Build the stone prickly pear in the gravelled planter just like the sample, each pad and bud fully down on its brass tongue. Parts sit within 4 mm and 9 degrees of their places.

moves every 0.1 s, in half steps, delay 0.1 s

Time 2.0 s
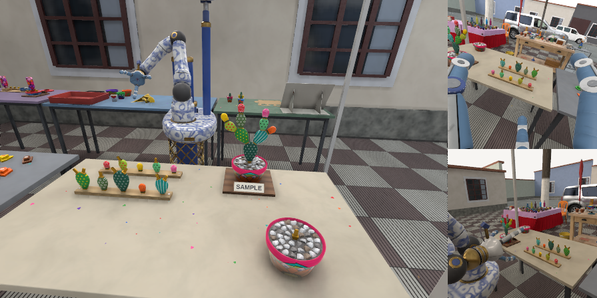C524 R381545561523507403407533481142t500418647i571541647m429541647e429489628

hold
R500494500
R500480500e501482498
R500464500e500464500
R500454500e500456500
R500452500e502456496
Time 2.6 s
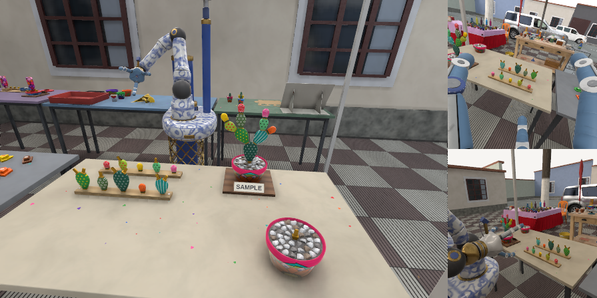C524 R381538561523507403407533481142t500418647i571541647m429541647e430482627

R501456498e501458498
R501468498e496464507
R500486500e494480511
hold
hold
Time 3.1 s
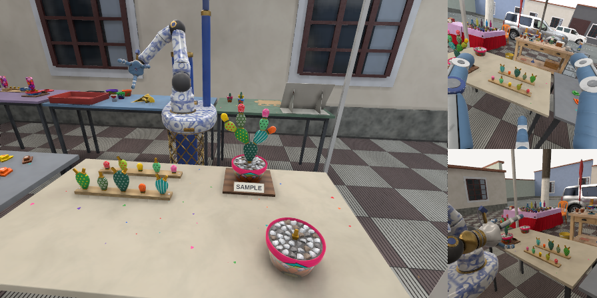C524 R381531561523507403407533481142t500418647i571541647m429541647e429475628

hold
hold
hold
B504502498
B511506495
B520511491
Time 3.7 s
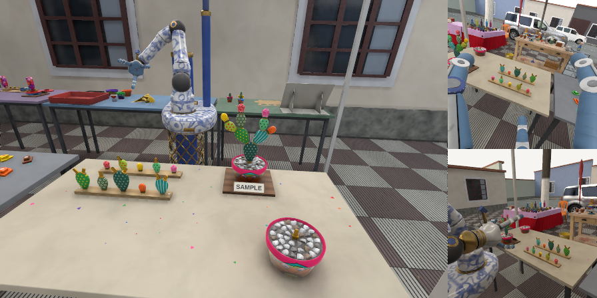C524 R381531560522507403407533481142t500418647i571541647m429541647e431475626

B529516487
B536520483
B542523480
B546525478
B549526477
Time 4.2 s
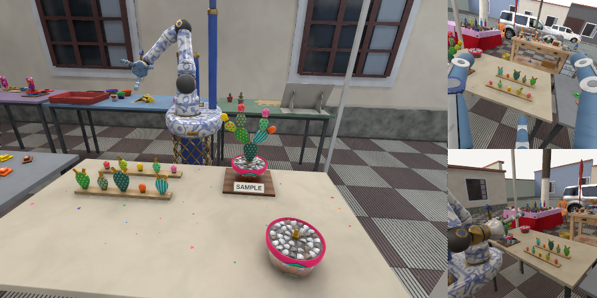C524 R392531546516507402406533487142t500418647i571541647m429541647e446475607

B550527477
B550527477
B549526477
B546524479
B540522482
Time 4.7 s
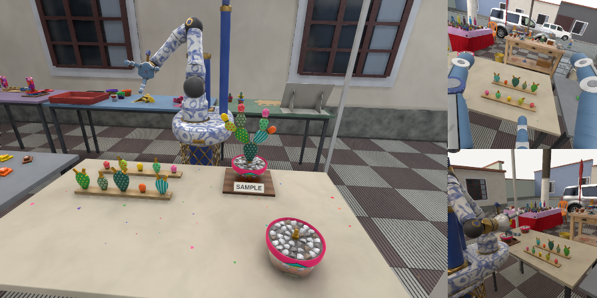C524 R405531524507507401406533495142t500418647i571541647m429541647e464475581

B534519484
B527514487
B518510491
B509505496
hold
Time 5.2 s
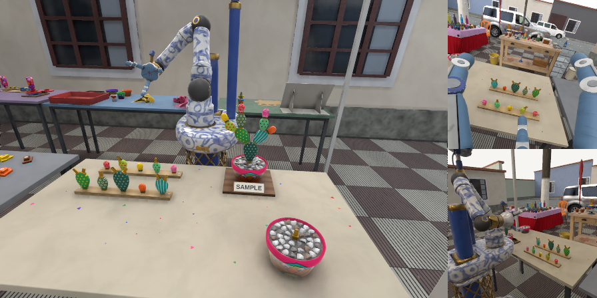C524 R411531512503507400405533500142t500418647i571541647m429541647e471475568

hold
hold
hold
R500482500t500503500i498499500m502499500
R500464500t500508500i493496500m507496500
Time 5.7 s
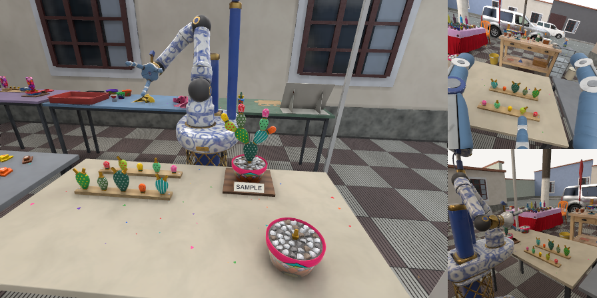C524 R411531512503507400405533500142t500418647i571541647m429541647e472474566

R501454498t500512500i490494500m510494500
R501456498t500510500i491495500m509495500
R500474500t500508500i491495500m509495500
R500490500t500506500i491495500m509495500
Rt500505500i491495500m509495500
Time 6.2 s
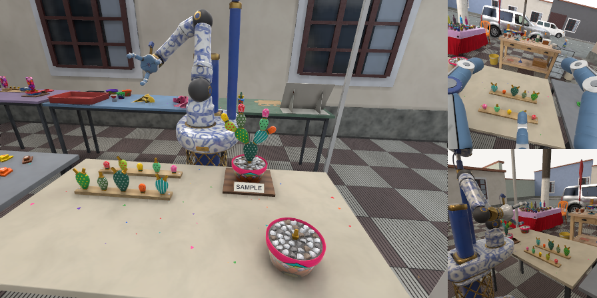C524 R411521512503508400406533500117t500433647i557533647m443533647e474470559

Rt500506500i491495500m509495500
Rt500507500i491495500m509495500
Rt500507500i491495500m509494500
Rt500508500i491494500m509494500
Rt500508500i490494500m510494500
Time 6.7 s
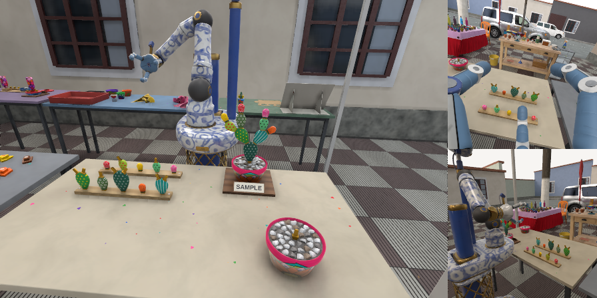C524 R411521512503507400406533500089t500443647i544525647m456525647e474470559

Rt500508500i490494500m510495500
Rt500508500i495498500m505498500
Rt500510500i496498500m504498500
Rt500501499i497498499m503498499
Rt500508498i487492496m513492496
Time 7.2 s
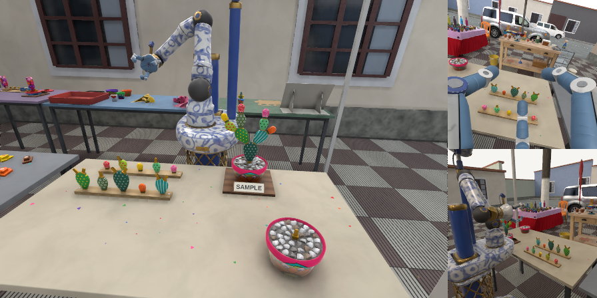C524 R411521512503507400406533500065t500457647i534520647m466520647e474470559

Rt500504500i499500500m501500500
R499500497504498502500i503502501m497502501
R498498490508496506500t500502501
R494496481516492513500
R492494473523486517500m499500500
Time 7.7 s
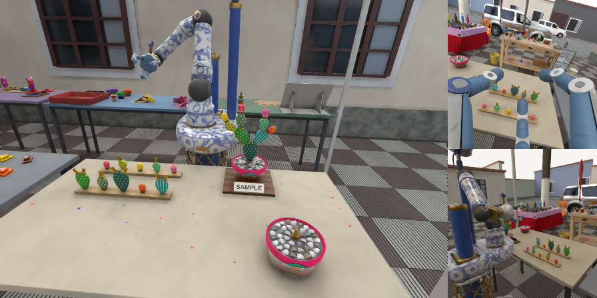C524 R411521511504512401404529499060t500461647i532519647m468519647e473468556

R490496463529480522500e491482452
R489498453536476526500e490482442
R484500444540472528500e486480429
R483508434542464532500e478482418
R480516423543458530500e470486412
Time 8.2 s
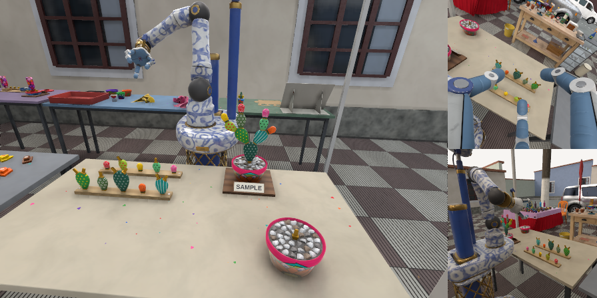C524 R408522499520545413402509483060t500462647i533519647m467519647e469463538

R480524414541454529500e464492406
R482534406539448525500e459500403
R485546401536444522500e451508406
R488558396529442518500e449516409
R494566397522442514500e445524416
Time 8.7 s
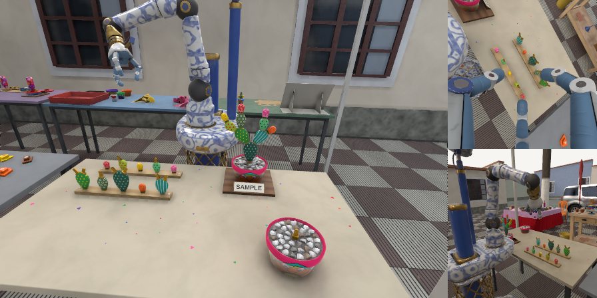C524 R403533475538579452421501439060t500462647i533519647m467519647e456464511

R502570399518442509500e443530424
R509570403512444504500e443534433
R515570408504448500500e444536443
R519566417496452498500e448538452
R521558427493458496500e453536461
